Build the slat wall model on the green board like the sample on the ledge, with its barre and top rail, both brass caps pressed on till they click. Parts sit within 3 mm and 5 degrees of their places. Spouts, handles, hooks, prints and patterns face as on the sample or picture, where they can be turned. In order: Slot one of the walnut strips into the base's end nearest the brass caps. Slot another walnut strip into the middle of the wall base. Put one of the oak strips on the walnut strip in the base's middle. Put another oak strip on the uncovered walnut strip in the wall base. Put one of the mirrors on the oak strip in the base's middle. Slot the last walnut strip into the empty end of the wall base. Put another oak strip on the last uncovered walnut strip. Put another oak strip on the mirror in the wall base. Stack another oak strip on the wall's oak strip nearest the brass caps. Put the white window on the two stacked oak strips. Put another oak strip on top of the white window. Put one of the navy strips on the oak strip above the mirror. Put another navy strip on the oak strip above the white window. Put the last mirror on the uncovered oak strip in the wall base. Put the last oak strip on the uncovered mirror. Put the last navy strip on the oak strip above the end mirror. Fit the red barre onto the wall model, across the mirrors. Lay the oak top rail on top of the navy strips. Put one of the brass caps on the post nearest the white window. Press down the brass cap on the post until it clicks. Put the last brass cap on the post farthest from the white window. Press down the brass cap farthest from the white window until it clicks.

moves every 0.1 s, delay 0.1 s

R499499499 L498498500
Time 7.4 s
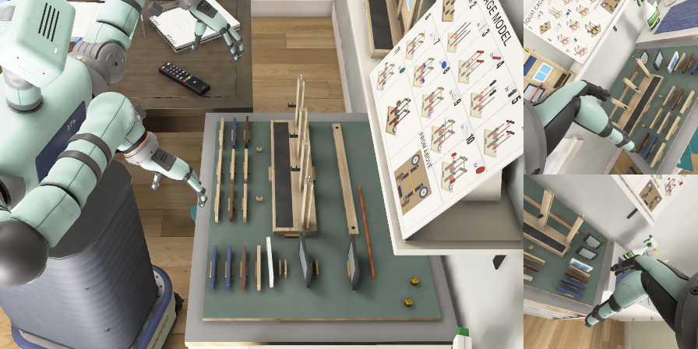C549 R458705418500600500595500468081t513490603i518589604m503590605e411659355 L473684500500600500405500532081t513510603i518411604m503410605e429664575

R498496500 L498496500
R498491500e495489502 L497491500e494488500
R497485500500500499500e491480503 L497485500500500499500e488477500
R496478500e490475503 L496479500e483467499
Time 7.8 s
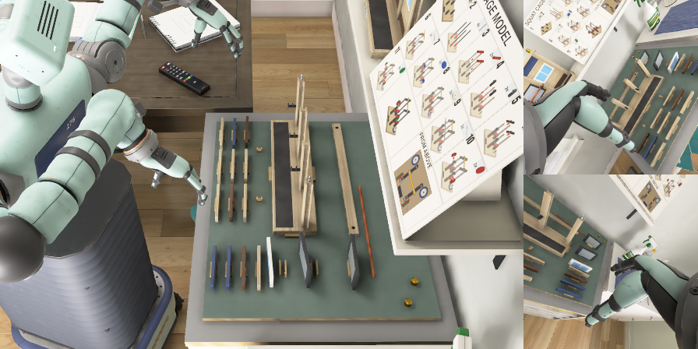C549 R458701418500600500595500468081t513490603i518589604m503590605e409654356 L473680500500600500405500532081t513510603i518411604m503410605e426659575

R496475500e490474504 L495475501e481462497
R498472499e489472504 L497471500e479458495
R500474499e491474504 L499474499e481460494
R500478499e493477504 L500478499e484465495
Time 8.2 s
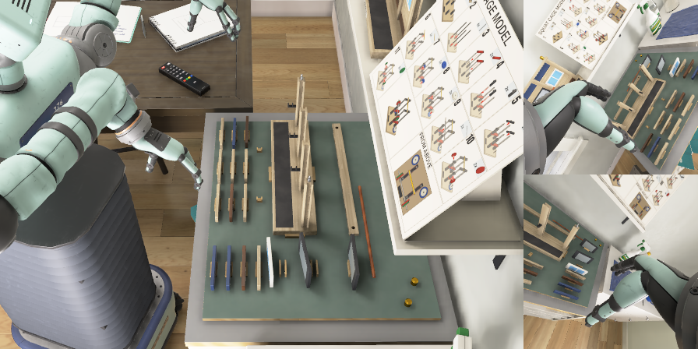C549 R457690419500600500595500468081t513490603i518589604m503590605e404642358 L472669500500600500405500532081t513510603i518411604m503410605e417642573

R500482499e494479503 L500481500e487469496
R499481500e494479503 L499481500e488470496
R499480500e495479503 L499480500e489470496
R498480499e495479503 L498479500e490470495
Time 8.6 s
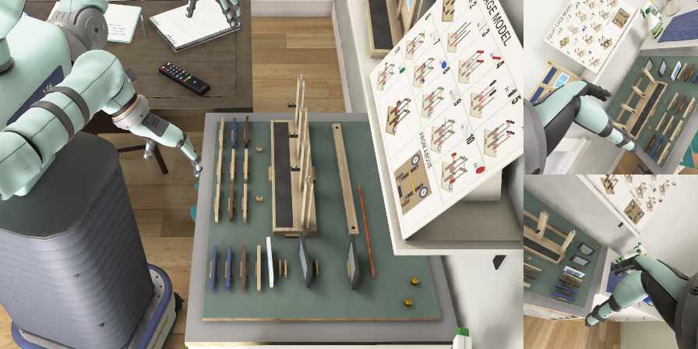C549 R458681418500600500595500468081t513490603i518589604m503590605e401632359 L472660501500600500405500532081t513510603i518411604m503410605e412628571

R498479499e495479503 L498479499e491470495
R499479499e495479503 L499479499e491470494
R500480499e495479503 L500479499e492471494
R500481499e496480503 L500481499e494473495
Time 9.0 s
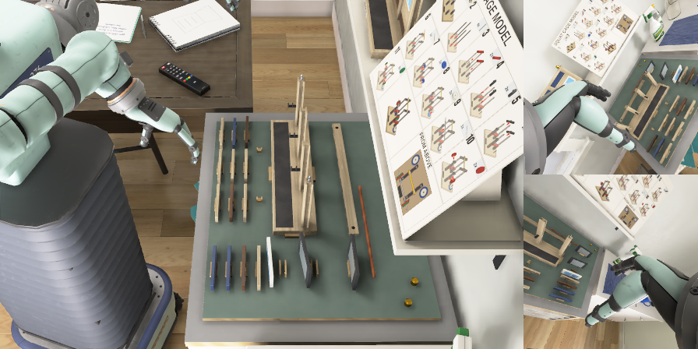C549 R458673418500600500595500468081t513490603i518589604m503590605e399622360 L472652500500600500405500532081t513510603i518411604m503410605e407615569

R499481500e496479503 L499481500e494473495
R499480500e496479503 L499480500e494473495
R499480499e496479503 L499480499e495473494
R499482499e497479503 L499481499e496473494
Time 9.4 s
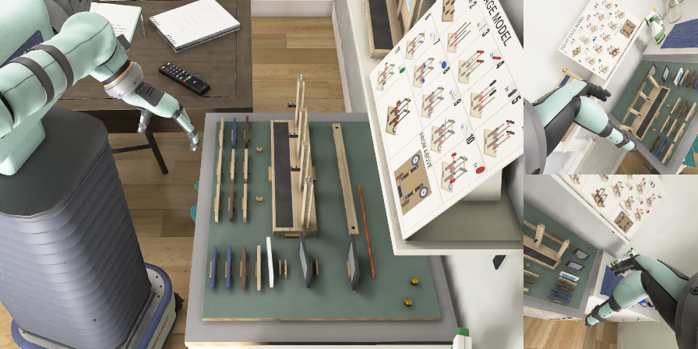C549 R458664418500600500595500468081t513490603i518589604m503590605e397613362 L473644500500600500405500532081t513510603i518411604m503410605e405603567

R499486499e499481502 L499485499500500500500e497474496
R500491499e500487502 L500491499e498481496
Re500494501 Le499492497
hold
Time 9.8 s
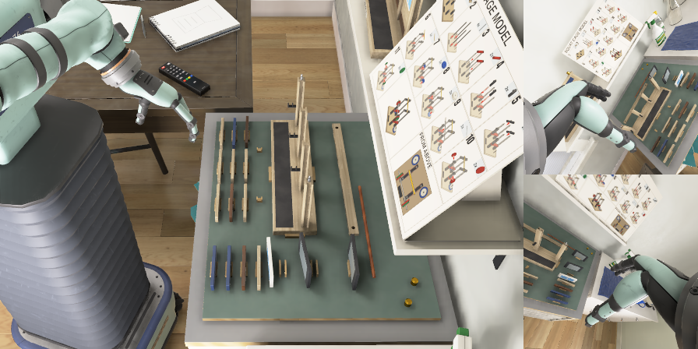C549 R458661418500600500595500468081t513490603i518589604m503590605e396607362 L473640500500600500405500532081t513510603i518411604m503410605e404595565

R499498500500500500500
hold
hold
B501499499
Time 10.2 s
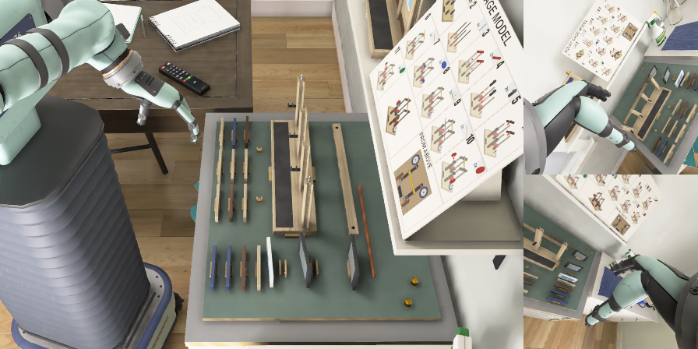C549 R458661418500600500595500468081t513490603i518589604m503590605e396607363 L473640500500600500405500532081t513510603i518411604m503410605e403595565

B507494494
B516485487
B526475479
B534467472
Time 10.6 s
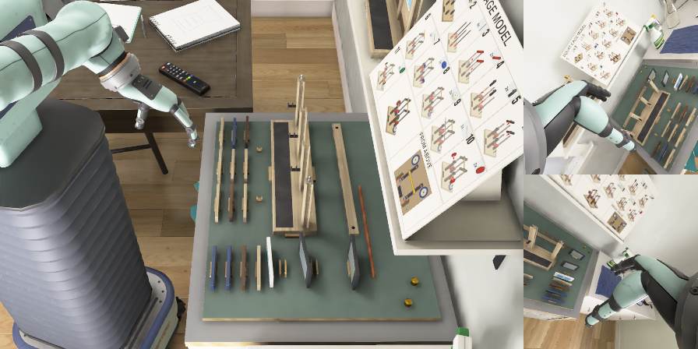C549 R459660409501600499593499464081t513490603i518589604m503590605e396607353 L477640491501600499407501536081t513510603i518411604m503410605e411595555

B539462467
B542458464
B543458464
B540460466
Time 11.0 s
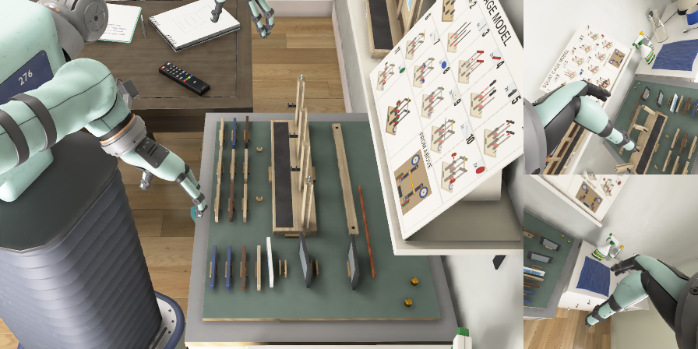C549 R465661372500600500589500455081t513490603i518589604m503590605e395607327 L492640451500600500411500546081t513510603i518411604m503410605e431595526

B536465470
B529472475
B521480482
B511489490
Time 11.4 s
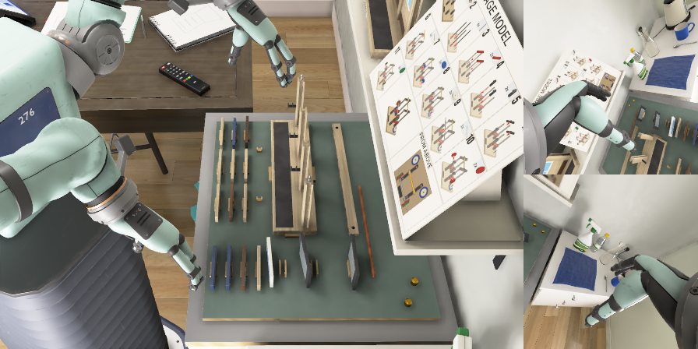C549 R465661350500600500586500448081t513490603i518589604m503590605e393606311 L497640426500600500415500552081t513510603i518411604m503410605e442596509

hold
hold
hold
hold
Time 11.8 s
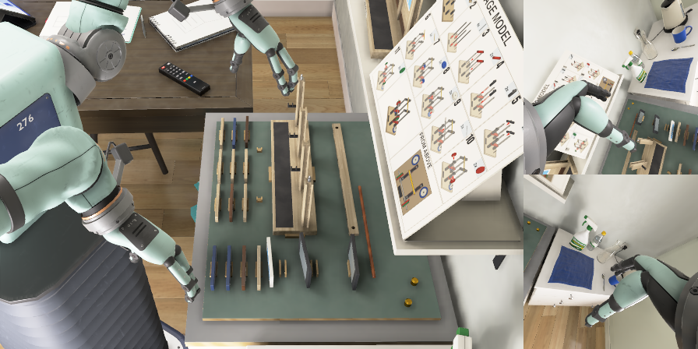C549 R464660349500600499585500447081t513490603i518589604m503590605e392606307 L497639425500600500415501553081t513510603i518411604m503410605e444596504

hold
hold
hold
hold
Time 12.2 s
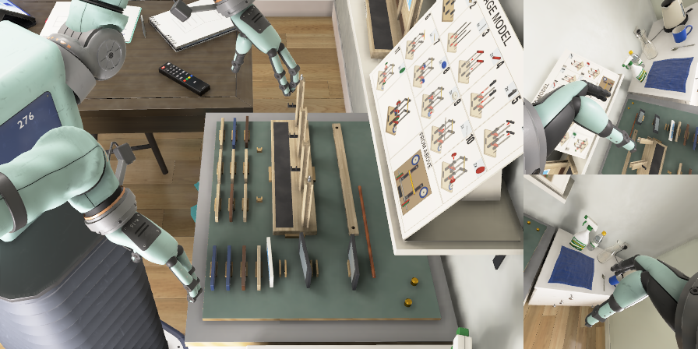C549 R465661347500600500585500447081t513490603i518589604m503590605e392607307 L498640423500600500415500553081t513510603i518411604m503410605e445595503

hold
hold
L499500502
L503504507500497501500
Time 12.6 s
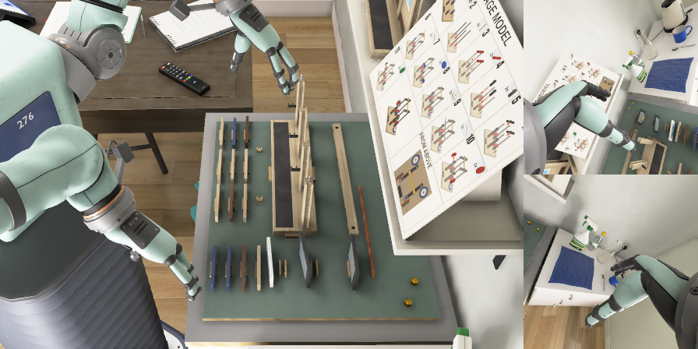C549 R465661348500600500585500447081t513490603i518589604m503590605e392607307 L498640425500600500415500553081t513510603i518411604m503410605e445596503

L507512517501494503500e508512512
R499499499 L511522528502490505500e514523520
L513534537502487506500e519532525
L513546540503486507500e523542527
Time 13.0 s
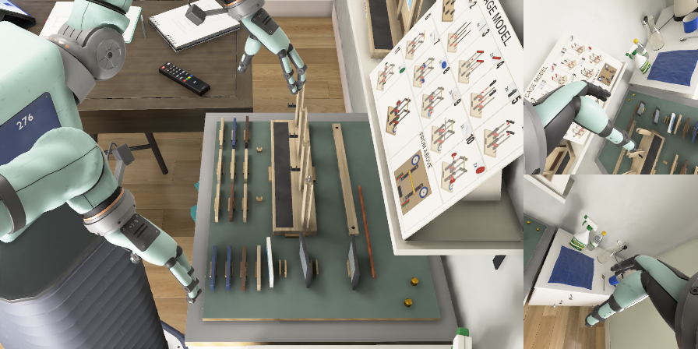C549 R465661347500600500585500447081t513490603i518589604m503590605e392607307 L503650436493600501409493540081t513510603i518411604m503410605e450605512

L510556536504486507500e528552524
L506565526505487507500e531559518
L500568511506489505500e534564508
L493566495506492502500e537571498
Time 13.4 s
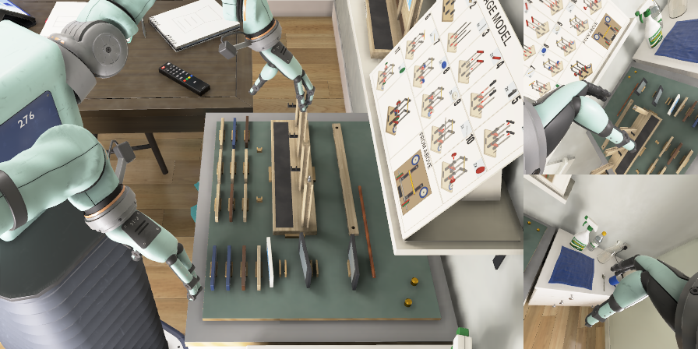C549 R465661348500600500585500447081t513490603i518589604m503590605e392607307 L506678447482598505404482522081t513510603i518411604m503410605e464630519

L489559481504496498500e535572489
L485549468502499495500e533566478
L481537461500502493500e529558469
L479525458497503491500e523550466
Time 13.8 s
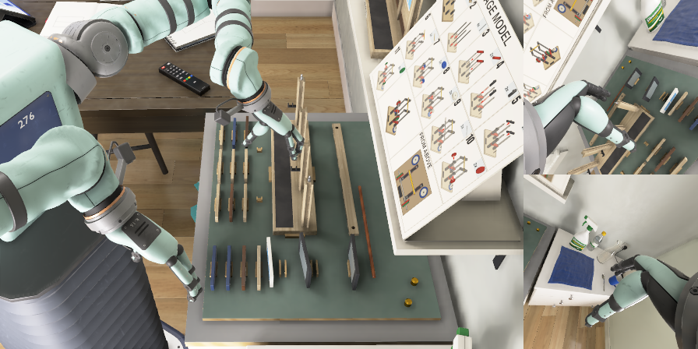C549 R465661348500600500585500447081t513490603i518589604m503590605e392607307 L500701435488599508403486519081t513510603i518411604m503410605e478659510

L479515460495504491500e517540467
L481508467495504493500e512529472
L486503477496503495500
L492500487497501497500
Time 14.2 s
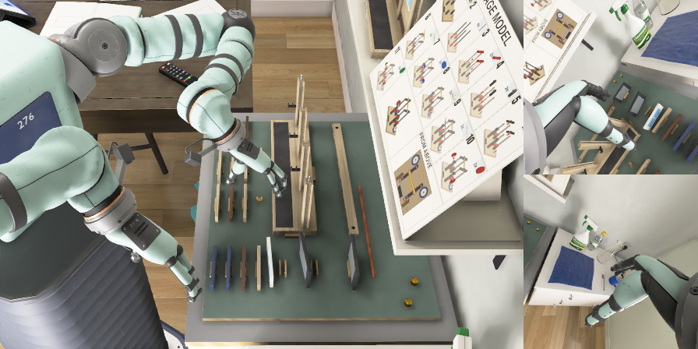C549 R465661348500600500585500447081t513490603i518589604m503590605e392606307 L493706420499600501403499524081t513510603i518411604m503410605e484672498

L496499496
hold
hold
hold
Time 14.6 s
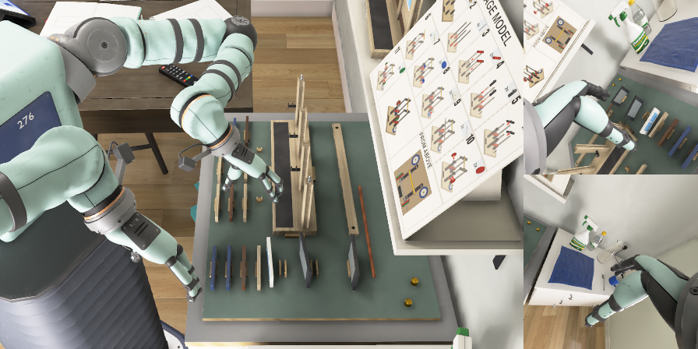C549 R465661348500600500585500447081t513490603i518589604m503590605e392607307 L493706419500600500403500524081t513510603i518411604m503410605e484673497

hold
hold
L498497500
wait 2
L497502499t500499500i500501500m500501500
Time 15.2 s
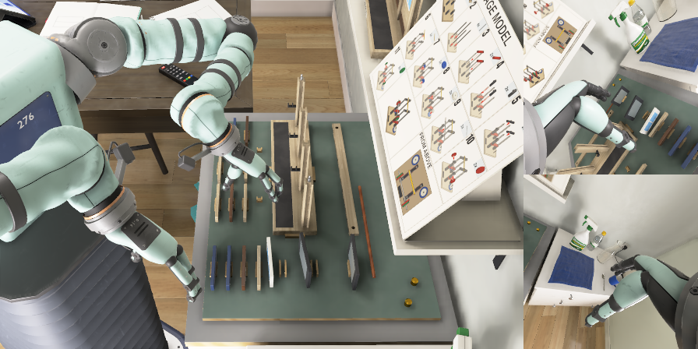C549 R465661348500600500585500447081t513490603i518589604m503590605e392607307 L493705419500600500403500524081t513510603i518411604m503410605e484673497

L497506498500499500500t500494501i500506501m500507500
L497513498500497500500t500489501i500511501m500512500
L496519498500496500500t500485501i500514501m500512500
L496525498500496499500t500487500i500512500m500512500
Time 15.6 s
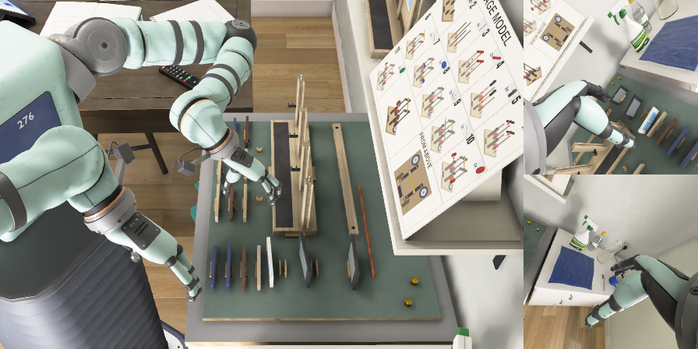C549 R465661348500600500585500447081t513490603i518589604m503590605e392607307 L492710418500600500402500522071t513503604i518420605m504419605e483677496

L496528498500495499500t500489500i500511500m500512500
L496529498500495500500t500488500i500511500m500512500
L496529498500496500500t500487500i500511500m500512500
L496529498500496500500t500488500i500511500m500512500
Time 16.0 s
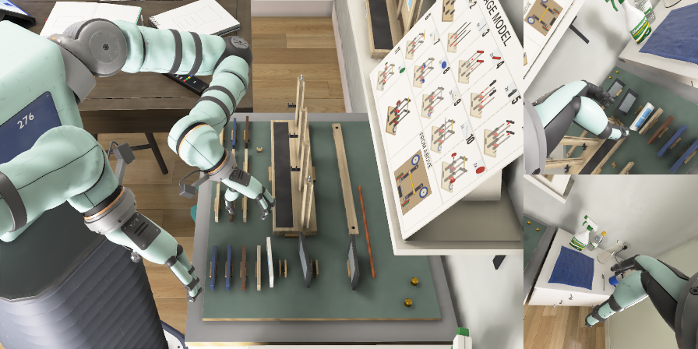C549 R465661348500600500585500447081t513490603i518589604m503590605e392607307 L491723417500600500401500515042t513488605i518434606m504433605e480687494

L496530498500495500500t500496499i500503499m500502499
L496530498500495499500t501484496i500511497m500506498
L496529497500496499500t500498500i500503500m500503500
L496529497500496500500t500493498i500506499m500504499
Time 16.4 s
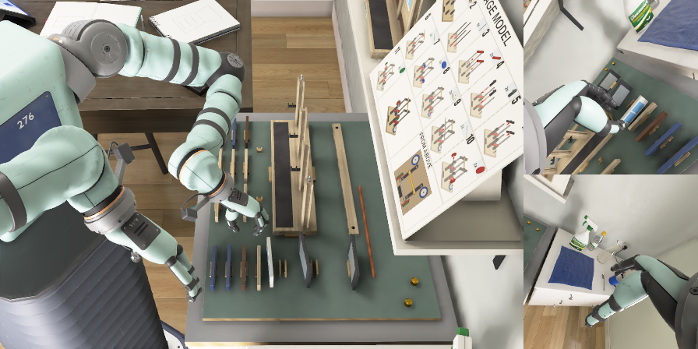C549 R465661348500600500585500447081t513490603i518589604m503590605e392607307 L490737416500600500400500507020t513475603i518444604m504441604e476695492

L496529498499496500500t502483494i499512496m500508498
L496529498499496500500t500499500i500501500m500500501
L497528498500496499500t499508503i500495502
L497524499
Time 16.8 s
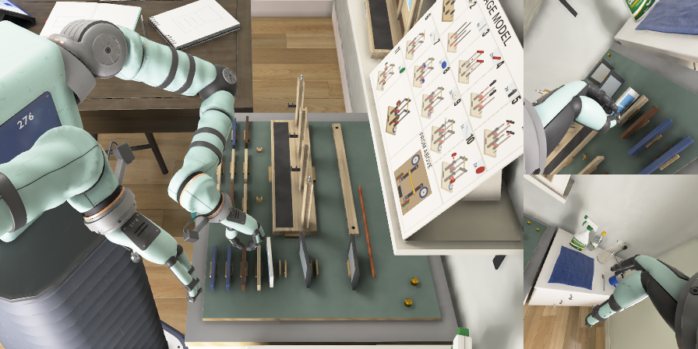C549 R465661348500600500585500447081t513490603i518589604m503590605e392607307 L488751415500600500400500501006t514467601i517451603m504446604e471702490

L497518499500499500500t499508502e499504496
L498511499
L499504500
L499500500
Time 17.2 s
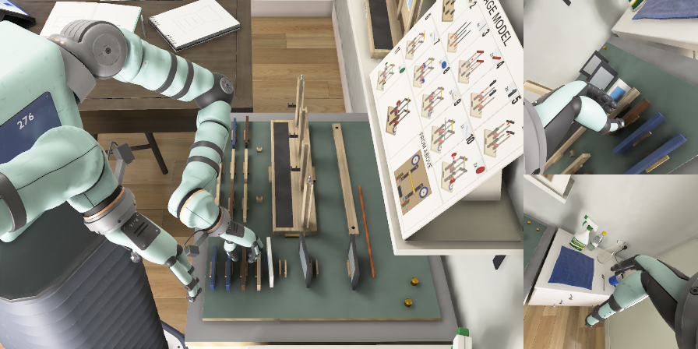C549 R465661348500600500585500447081t513490603i518589604m503590605e392607307 L488759415500600500400500500021t512478605i517444605m504444605e471703489

hold
hold
L499504501t500497500i500502500m500503500
L499509501500501500500t501494499i500504499m500502499
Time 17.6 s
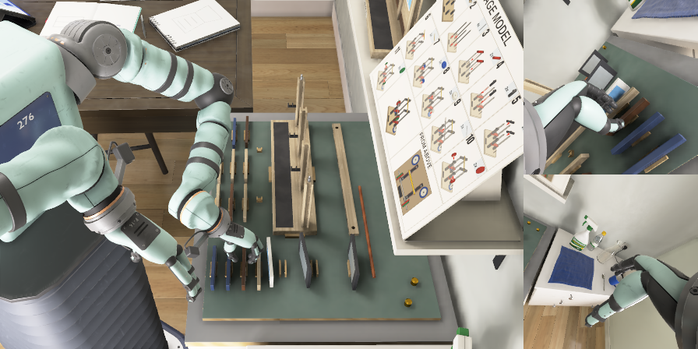C549 R465661348500600500585500447081t513490603i518589604m503590605e392607307 L488760415500600500400500500021t512477605i517444605m504444606e471703489

L499508501t500498500i500502500m500502500
L499505500t501494498i500504499m500502499
L499506500t500501500i500499500m500499500
L499508500i500499500m500501500
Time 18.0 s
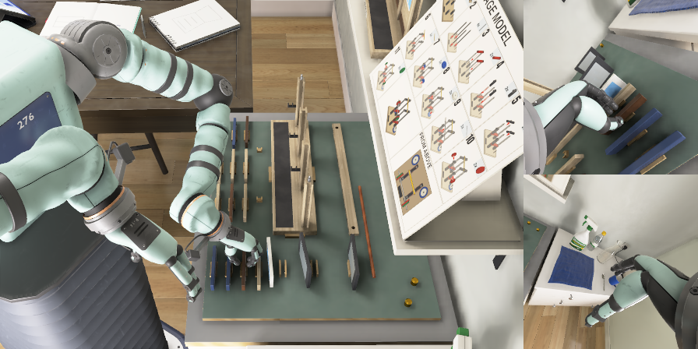C549 R465661348500600500585500447081t513490603i518589604m503590605e392607307 L488764415500600500400500500013t513472603i517448605m504446605e470704488

L499506500
L499504500
L499502500
hold
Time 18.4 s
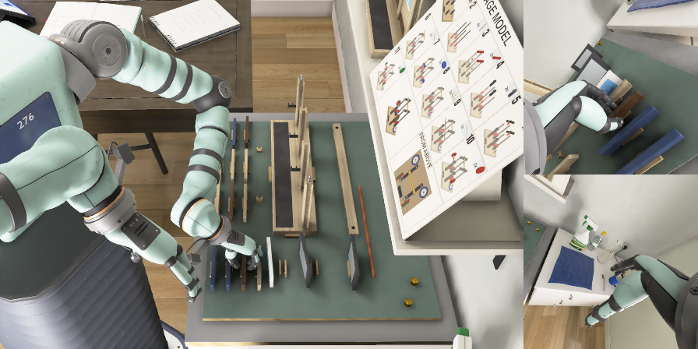C549 R465661348500600500585500447081t513490603i518589604m503590605e392607307 L488766415500600500400500500016t513475604i517446605m504447605e470705488

Lm500499500
hold
Lt500499500i500502500m500502500
Lt500496500i500504500m500505500
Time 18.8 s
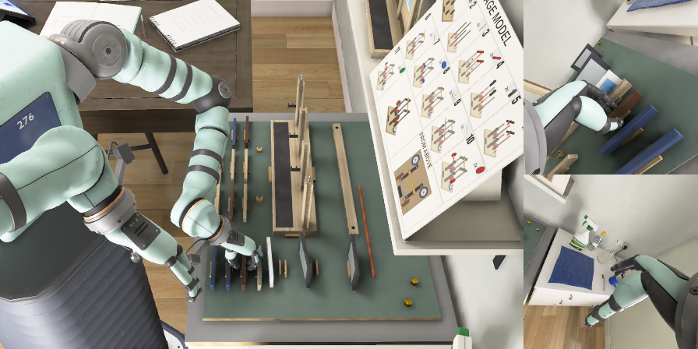C549 R465661348500600500585500447081t513490603i518589604m503590605e392607307 L488766415500600500400500500016t513475604i517446605m504447605e470705488

L499499500
Li500504500m500505500
L499498500t500497500i500504500m500505500
Lt500497500i500504500m500505500
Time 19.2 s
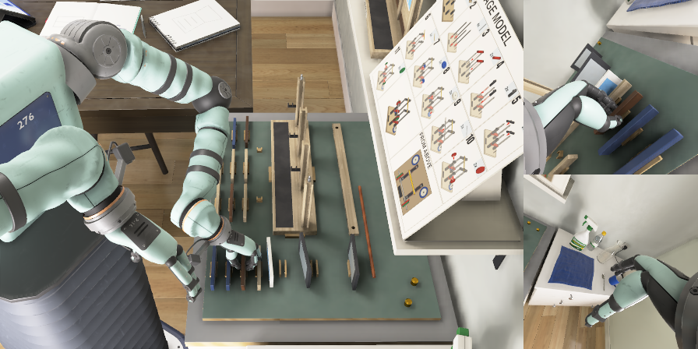C549 R465661348500600500585500447081t513490603i518589604m503590605e392607307 L488766415500600500400500500007t513471604i517451605m504452605e470705488

L499497501t500500501i500504500m500499500
L499491501i500502500m500501499
L500483502t500495498i500502499m500503498e504494503
L505475509t501488496i500505498m500505498e508486510
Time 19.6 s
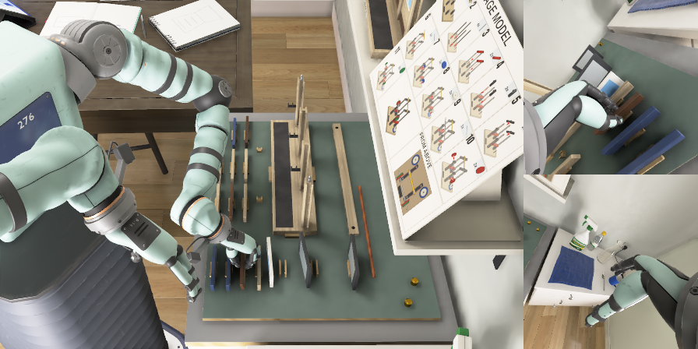C549 R465661348500600500585500447081t513490603i518589604m503590605e392607307 L488763416500600500400500500006t513471605i518453605m504453605e470704489

L512468517t501485494i500507497m500505498
L517464524501500500500t501487495m500505498
L521462529502500500500i499508497
L522462531502500500500m501506498
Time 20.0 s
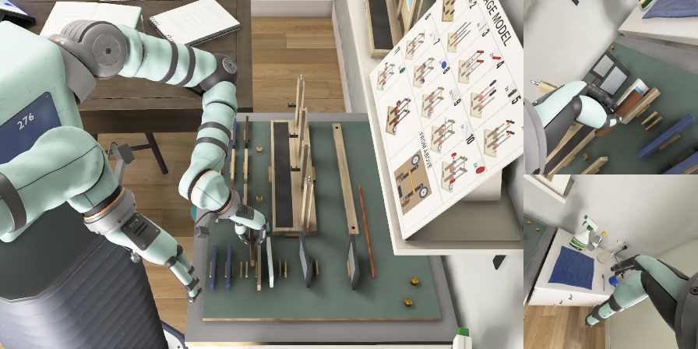C549 R465661348500600500585500447081t513490603i518589604m503590605e392607307 L495748426500600501400500501003t513469604i518453605m503454605e474692499

L522463531502500500500e507456526
L522463531502500500500e504453525
L521463531502499500500e499453523
L522462531502499500500
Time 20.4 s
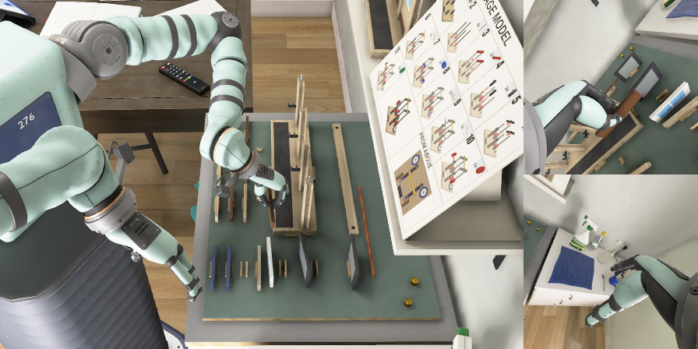C549 R465661348500600500585500447081t513490603i518589604m503590605e392607307 L506732439500600504400500500003t513469604i517453605m504454606e475671511

L522463531502500500500
L523465531
L525467530502500499500
L525478525
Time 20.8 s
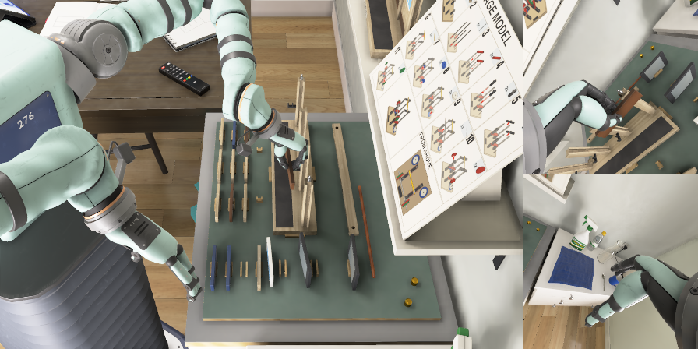C549 R465661348500600500585500447081t513490603i518589604m503590605e392607307 L517717453500600506400500500003t513469604i517453605m504454606e471650518

L522490518
L514497510
L505499504
L500499500
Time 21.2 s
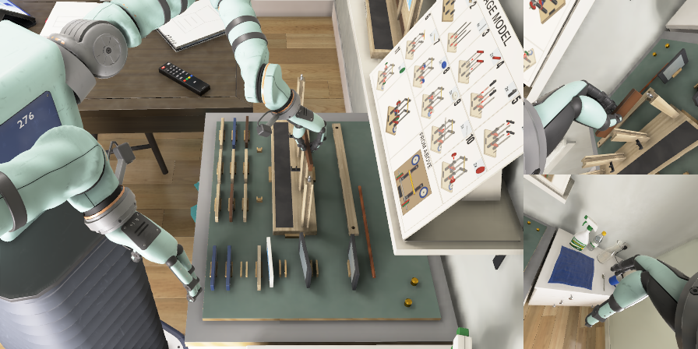C549 R465661348500600500585500447081t513490603i518589604m503590605e392607307 L524715458500600507400500500003t513469604i517453605m504454606e469646519

hold
hold
hold
L498502499502502499500
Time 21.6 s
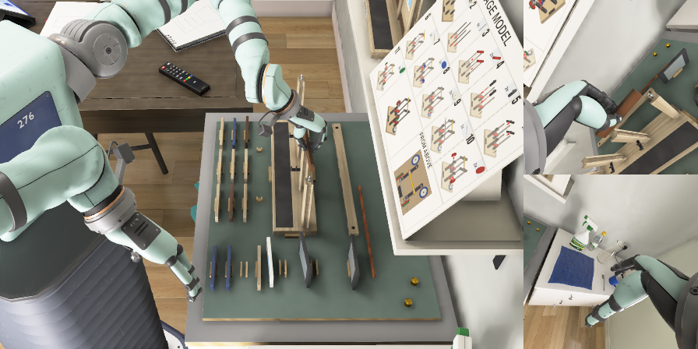C549 R465661348500600500585500447081t513490603i518589604m503590605e392607307 L524715458501600507400501500003t513469604i517453605m504454606e469646519

L498506499503505498500
L499507499503506497500
L498507498502505497500
L498506498502503498500
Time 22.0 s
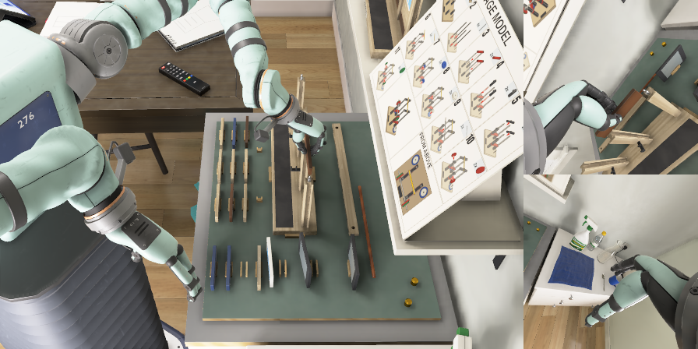C549 R465661348500600500585500447081t513490603i518589604m503590605e392607307 L524719458505599511400504508003t513469604i517453605m504454606e470649519

L498506499501501499500
L499505498
L499504498
L499504499498500500500
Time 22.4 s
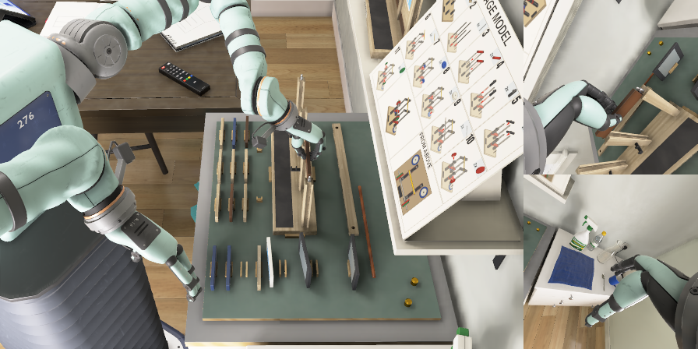C549 R465661348500600500585500447081t513490603i518589604m503590605e392607307 L524722457506599511401505509003t513469604i517453605m504454606e470652519

L498505500497500500500
L498506501496500500500
L498506501495500500500m500506497
hold
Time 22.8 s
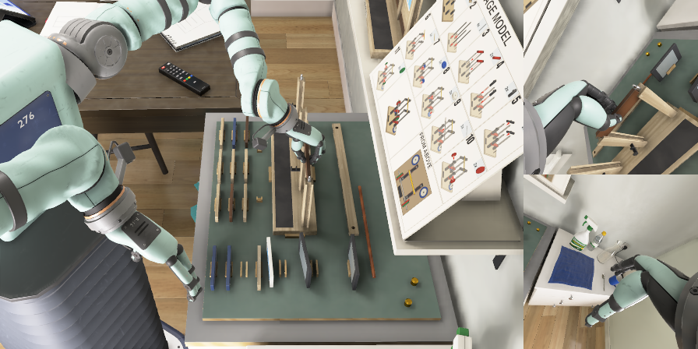C549 R465661348500600500585500447081t513490603i518589604m503590605e392607307 L524725457505600505400505509003t513469604i517453605m504454606e469653520

L499499501t500489497
hold
L498498500
L498500500
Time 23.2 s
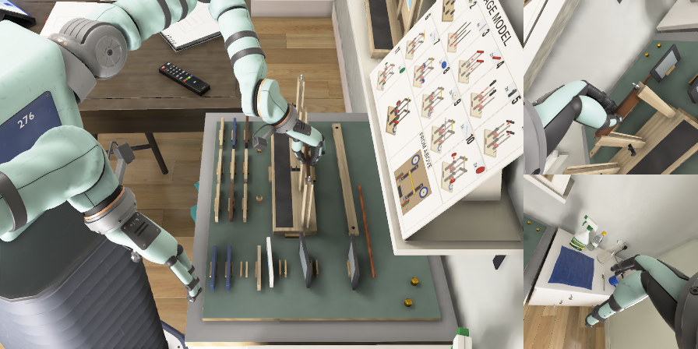C549 R465661348500600500585500447081t513490603i518589604m503590605e392607307 L524726458505600505400505509003t513469604i517454605m504454605e469652520

L499509499
L499519499
L499532500499500500500
L499542500
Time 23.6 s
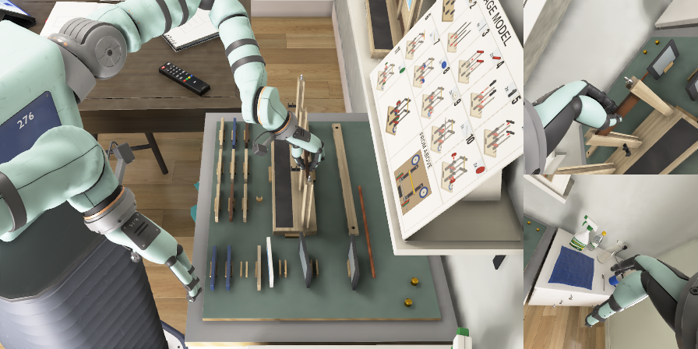C549 R465661348500600500585500447081t513490603i518589604m503590605e392607307 L524735458505600504400505509003t513469604i517454605m504454605e469660519

L499546500
L499545500500500501500e500533492
L498541500e499530491
L498535500e498526492
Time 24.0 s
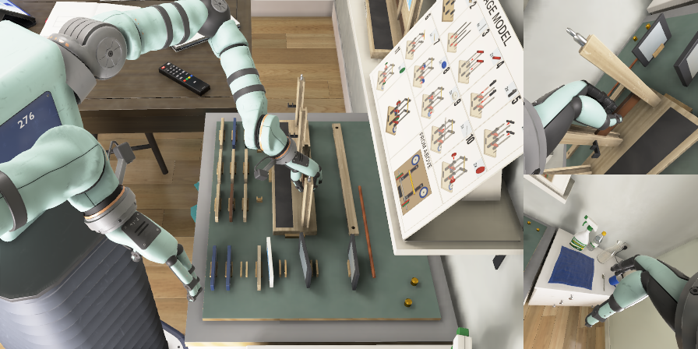C549 R465661348500600500585500447081t513490603i518589604m503590605e392607307 L524755458504600504400503509003t513470605i517454605m504455605e469675516

L498521500
L499508500
hold
hold
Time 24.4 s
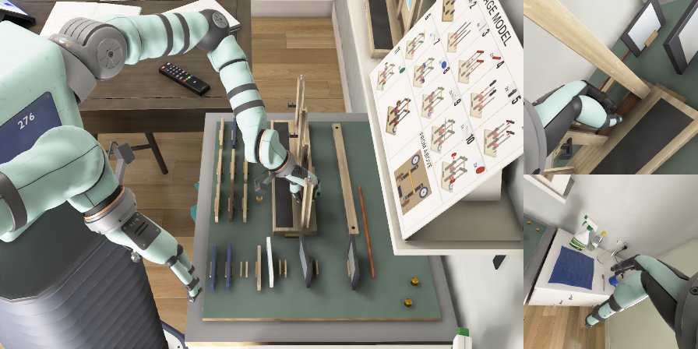C549 R465661348500600500585500447081t513490603i518589604m503590605e392607307 L524761458504600504400503509003t513470605i517454605m504455605e468680515

hold
hold
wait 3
Lt500494498i500504499m500503499
Lt500499500i500501500m500501500
